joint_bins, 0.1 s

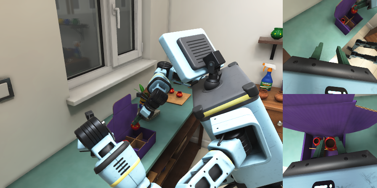R joints 134 25 -99 123 -121 89 104, 509 -66 144, 62 -4 -79, -7 -100 0, 35. L joints 95 53 -23 89 -79 104 -40, 550 340 262, 19 -62 -76, -96 -29 0, 44. Torso joints 324. Base. Camera 282 919 752, 18 -90 -40, -98 -19 0

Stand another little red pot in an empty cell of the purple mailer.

126 129 125 127 124 125 128 50 127 128 128 128 128 128 128 103 129 128 128 128
